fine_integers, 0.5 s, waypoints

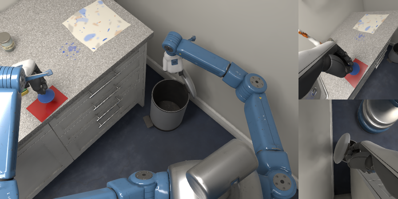R 847 65 646, 67 1 -74, -73 -19 -66, 0, tips 47 111 134, 41 156 172, 7 57 91, -14 53 83, -31 53 77. L 447 656 1036, -7 -14 -99, -93 -34 12, 0, tips 21 -55 176, 34 -75 178, 8 -77 178, -14 -58 85, -31 -58 77. Camera -135 283 2102, 45 -4 -89, -2 -100 4
84660,6522,64623,-19880,16283,-7552,0,4657,11092,13430,4105,15604,17235,744,5666,9090,-1376,5316,8328,-3134,5305,7728,44693,65582,103599,24449,-17071,375,0,2138,-5483,17607,3371,-7459,17834,849,-7680,17757,-1437,-5783,8522,-3059,-5754,7709

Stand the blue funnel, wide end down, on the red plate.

84650,6518,64637,-19885,16277,-7557,0,4648,11103,13418,4122,15610,17233,743,5668,9081,-1379,5324,8318,-3117,5307,7719,44045,66590,99027,24566,-17172,413,0,2214,-5780,17527,3296,-7223,17752,849,-7610,17729,-1466,-5816,8480,-2993,-5744,7711
